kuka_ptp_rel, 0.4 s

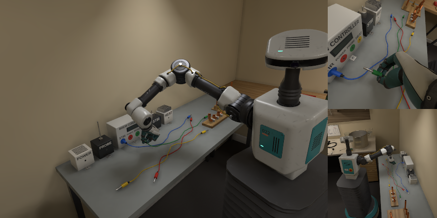R joints -18 117 96 -87 88 4, 349 -522 81, 24 -29 -93, -95 -26 -16, 8, tips 15 34 124, 24 58 126, 6 56 125, -10 42 56, -22 42 51. Torso joints 227. Base. Camera 729 316 661, -47 -79 -40, -85 53 -4

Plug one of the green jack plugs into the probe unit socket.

PTP_REL {A1 0.54, A2 -0.41, A3 0.38, A4 -0.41, A5 0.44, A6 0.22}
GRIP(0.0)
SET_base({forward 75.4, left -19.6, turn_left 3.52})
